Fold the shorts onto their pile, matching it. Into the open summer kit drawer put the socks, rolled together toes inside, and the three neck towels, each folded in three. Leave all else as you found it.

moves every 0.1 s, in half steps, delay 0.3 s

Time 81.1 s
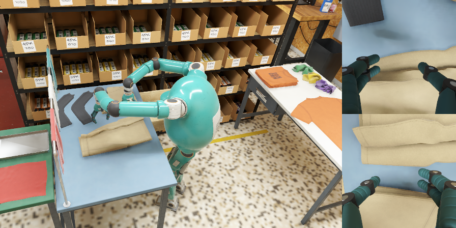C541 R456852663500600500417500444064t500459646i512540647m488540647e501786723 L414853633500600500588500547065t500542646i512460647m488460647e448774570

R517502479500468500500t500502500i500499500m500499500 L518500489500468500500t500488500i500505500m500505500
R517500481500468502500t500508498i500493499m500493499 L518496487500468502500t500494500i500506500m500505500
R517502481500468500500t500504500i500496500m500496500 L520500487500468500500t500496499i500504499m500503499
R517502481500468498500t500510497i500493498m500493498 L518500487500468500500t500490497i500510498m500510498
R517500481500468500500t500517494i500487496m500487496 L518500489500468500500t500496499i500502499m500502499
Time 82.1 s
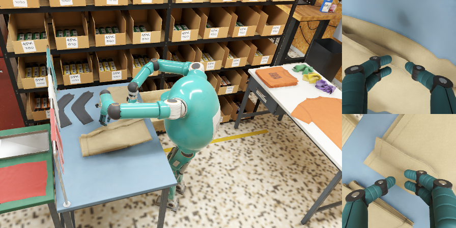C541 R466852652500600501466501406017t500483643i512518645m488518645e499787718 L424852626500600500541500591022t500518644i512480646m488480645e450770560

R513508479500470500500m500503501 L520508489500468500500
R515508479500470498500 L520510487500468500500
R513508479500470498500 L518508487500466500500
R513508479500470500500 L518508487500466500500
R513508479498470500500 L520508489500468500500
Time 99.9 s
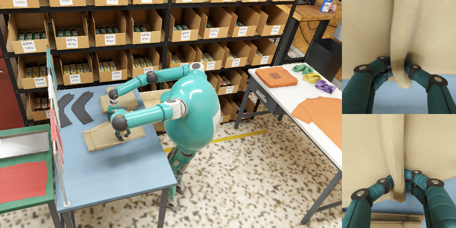C541 R433865647500600500410500457010t500485647i512512647m488511647e495794687 L454865604500600500591500543005t500514645i512491646m488492646e459771538

Ri500480491 L500506498
hold
R500508502
hold
L500508498
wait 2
R500510502
hold
R500508502
hold
L500506498
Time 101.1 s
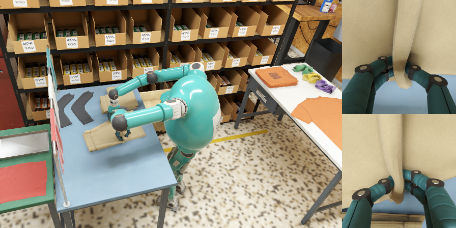C541 R433865647500600500410500457004t500488645i512509646m488509646e495794687 L454865604500600500591500542004t500513645i512492645m488493646e459771538

hold
hold
hold
L500508498
hold
R500506502
R500508502
L500506498
hold
hold
L500508498
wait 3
L500506498
hold
hold
L500508498
hold
hold
R500494502 L500492498
R500478502498502500500 L500478498498498500500
R500466502498502504500 L498468498496498504500
R500462502496500508500 L498462500496500508500
R500464502496500510500 L500462500496500510500
R500466502496500510500 L500464502496500510500
R500464500496500510500 L500464502496500510500
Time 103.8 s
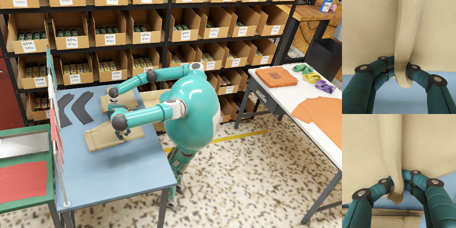C541 R433860647498600499409498458004t500488645i512509646m488509646e494791692 L453860603498600499590503543003t500513645i512492645m488493646e459768537

R500464502496500510500 L498464500496500510500
R500464502494500510500 L498464500496500510500
R500464500494500510500 L500464502494500510500
R498464502496500512500 L498464502494500512500
R496464502495500514500e503480530 L498464502495500514500
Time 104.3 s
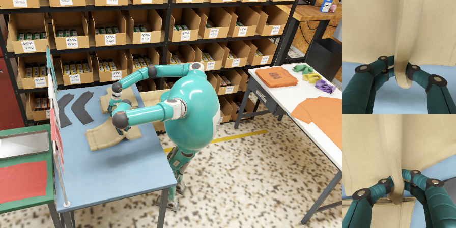C541 R433851647488599496410488458004t500488645i512509646m488509646e494788700 L453851603489599496589512543003t500513645i512492645m488493646e460764537

R498464502495500514500 L496462502495500514500
R498464502495500514500 L496462502495502514500e498478512
R496464502495500514500 L498464502495502514500
R496464502495500514500 L496464502495500514500
R498462502495500514500 L496462502495500514500
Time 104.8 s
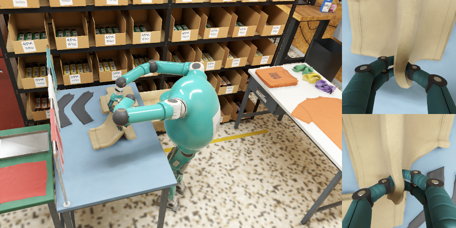C541 R432841647476597492412475459004t500488645i512509646m488509646e495783708 L452841604477597492587525542003t500513645i512492646m488493646e460760538

R498464502495500514500 L496462502495500514500
R496464502495500514500 L496462502495500514500
R496464504495502514500 L496462502495500514500
R498462502495500514500 L496464502495500514500
R496462502495500514500 L496464504493500514500
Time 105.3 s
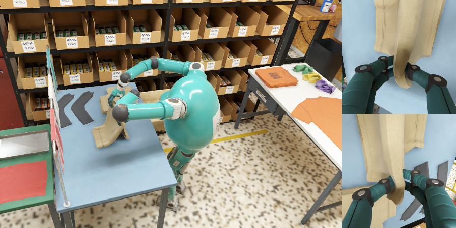C541 R431829648462592487417460460004t500488645i512509646m488509646e497780716 L451829604463592487583539540003t500512645i512492646m488493646e460754541

R494462504495500514500 L494462506493500514500e487518515
R492464510495502514500 L490462508495500514500e484534511
R490466510495502514500 L490464506495500514500e487520517
R490464510495500514500e509486520 L490462508493500516500e491496522
R492462510495500514500 L492462510493502516500e493480524
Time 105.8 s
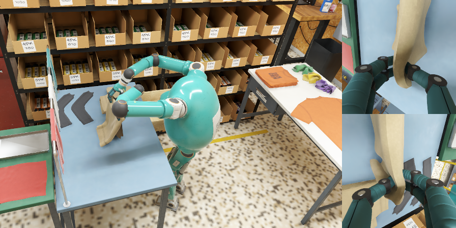C541 R429819649450585483423447463004t500488645i512509646m488509646e500777722 L449819605451585482577552537003t500512645i512492646m488493646e458755545

R492460510495500514500 L490462510495502516500e501462524
R492466508495500514500 L490464508495500514500e503458524
R490462510495500516500 L490460508495500514500e505458524
R492464510495500514500 L490462508495500514500e507456524
R490464510495502514500 L490464508495500516500e509454524
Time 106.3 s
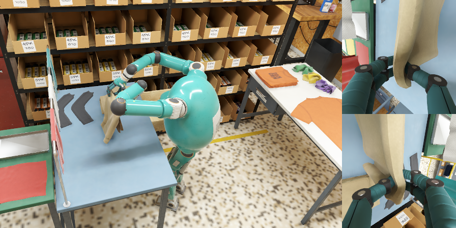C541 R426809651439577479431436467004t500489645i512509646m488509646e502774727 L446809607439576479569564533003t500512644i512492646m488493646e457749551

R490462508495502514500 L490462508495500516500e511456524
R492464508495500514500 L492464508495500514500m500519490e511458520
R496480506496500508500 L496480504
R498494502498500504500 L498492502
hold
